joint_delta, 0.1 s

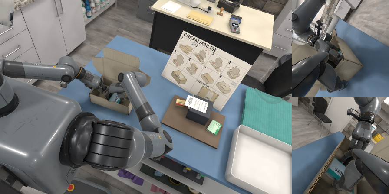R joints 28 29 -41 89 69 -67 -51, 519 -46 879, -1 1 -100, 2 100 1, 53, tips 17 13 123, 27 82 125, 6 82 124, -16 81 121. L joints 34 51 -63 106 61 -33 -39, 530 64 902, 36 -5 -93, -3 100 -6, 35, tips 17 -21 124, 26 -72 125, 6 -72 125, -13 -40 67. Torso joints 787. Base. Camera -105 -315 1767, 62 10 -78, 31 -94 12

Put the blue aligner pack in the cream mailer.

R504497499492503500495502t500499500i500501500m500501500r500501500 L504492494487509497494502t500501499i500501500m500496500r500500504 B500500500
